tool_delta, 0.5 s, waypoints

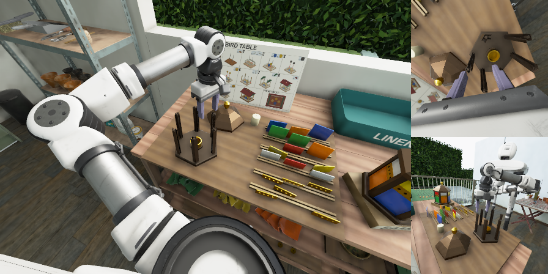R 10 381 460, 0 100 0, -73 0 -69, 57. Base. Camera 576, 0 75 66, 100 0 0

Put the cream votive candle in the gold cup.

R552316523500500500500 B500500500
